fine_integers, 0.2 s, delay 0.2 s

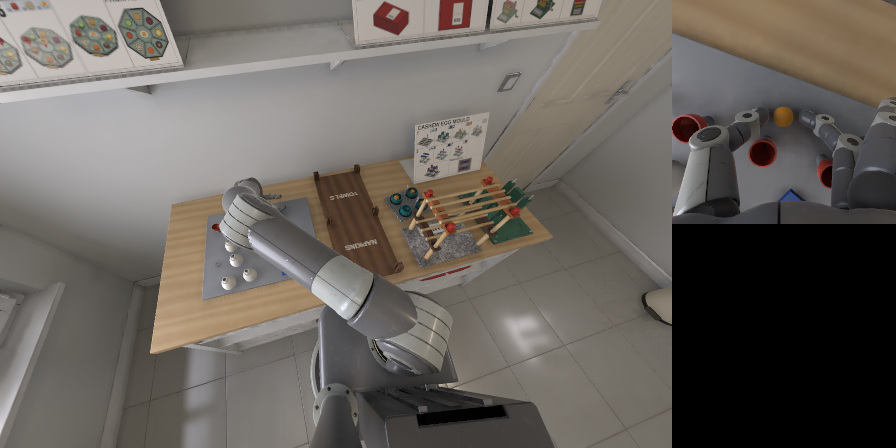R 678 473 36, 33 16 -93, 44 -90 0, 39, tips 0 -32 176, 30 121 160, 0 30 178, -30 116 164. Base. Head -5 57. Camera 10 151 922, 54 -4 -84, -8 -100 0
67781,47349,3588,-29260,-6852,-5647,3939,0,-3229,17585,3034,12134,16000,0,3040,17817,-3034,11615,16430,0,0,0,-810,9973

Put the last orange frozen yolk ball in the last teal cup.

67783,47341,3593,-29260,-6857,-5649,2574,0,-2456,17582,3034,12503,15637,0,2237,17817,-3034,12515,15730,3,1,-2,-799,9966
